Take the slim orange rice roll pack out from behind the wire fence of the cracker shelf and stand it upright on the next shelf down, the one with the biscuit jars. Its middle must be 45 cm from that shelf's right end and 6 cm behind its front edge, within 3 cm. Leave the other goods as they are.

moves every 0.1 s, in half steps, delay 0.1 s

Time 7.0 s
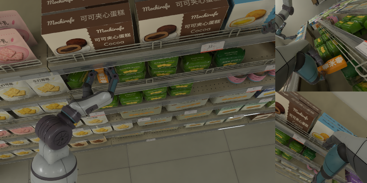C568 R580646334501600500485500599119t521486652i530630654m506630655e680652297 L456690345503509600400500503018t522462653i530424654m506423654e415760216

L500494500t500498500
Lm500501500
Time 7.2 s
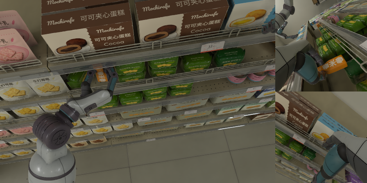C568 R580647334501600500485500599119t521486652i530630654m506630655e680652297 L456688345503509600400500503018t522462653i530424654m506424654e415758217

hold
Li500502500
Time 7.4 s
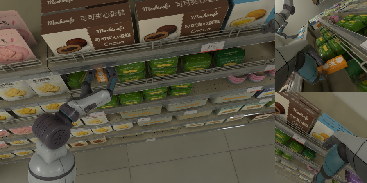C568 R580646334501600500485500599119t521486652i530630654m506630655e680652297 L456688345503509600400500503018t522462653i530424654m506424654e415759217

Lm500501500
Li500501500
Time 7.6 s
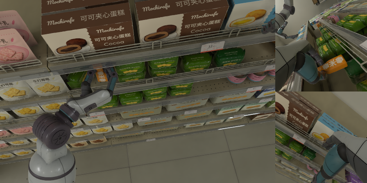C568 R580646334501600500485500599119t521486652i530630654m506630655e680652297 L456688345503509600400500503017t522462653i530425654m506424654e415759217

hold
L499500498t500499500m500501500
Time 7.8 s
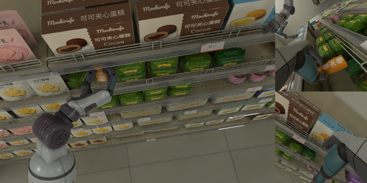C568 R580646334501600500485500599119t521486652i530630654m506630655e680652297 L456688345503509600400500503017t522462653i530425654m506424654e415759217

L506500484
L512500464
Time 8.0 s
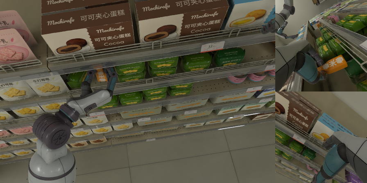C568 R580646334501600500485500599119t521486652i530630654m506630655e680652297 L456688345503509600400500503017t522462653i530425654m506424654e415759217

L520498438
L526500422m500501500
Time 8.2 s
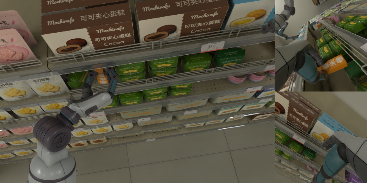C568 R580647335501600500485500599119t521486652i530630654m506630655e680652297 L457688342503509600400500503017t522462653i530425654m506425655e414759214

L545510426500502500500
L566526443500506500500
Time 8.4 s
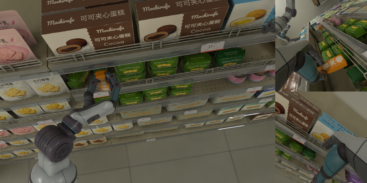C568 R580646334501600500485500599119t521486652i530630654m506630655e680652297 L460688334502509600400500502017t522462653i530425654m506425655e415762209

L584542472500508500500
L593552497500510500500e511526499
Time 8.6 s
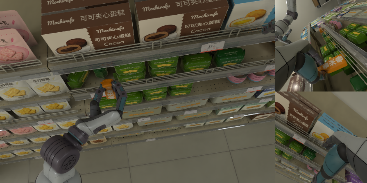C568 R580646334501600500485500599119t521486652i530630654m506630655e680652297 L466690328504508600400500504017t522462653i530425654m506425655e416766207

L599556509500510500500e509518505
L599556509500510500500
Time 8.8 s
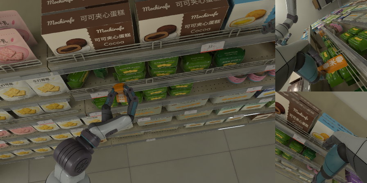C568 R580646334501600500485500599119t521486652i530630654m506630655e680652297 L475695327507508599400500507017t522462653i530425654m506425655e417769206

L599554509500510500500
L597554510500510500500
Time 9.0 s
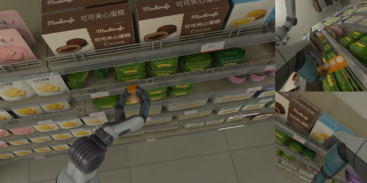C568 R580646334501600500485500599119t521486652i530630654m506630655e680652297 L486701328510508599400500510017t522462653i530425654m506425655e418770207

L598556512500510500500
L601558513500510500500
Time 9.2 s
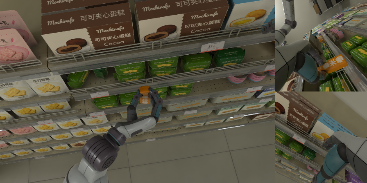C568 R580646334501600500485500599119t521486652i530630654m506630655e680652297 L496706329512508599401500512017t522462653i530425654m506425655e419772209

L601556513500510500500
L599554514500508500500
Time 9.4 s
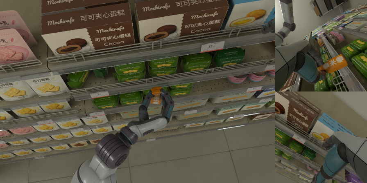C568 R580646334501600500485500599119t521486652i530630654m506630655e680652297 L506712331515508598401500515017t522462653i530425654m506425655e420774212

L599556514
L600556516498504501500
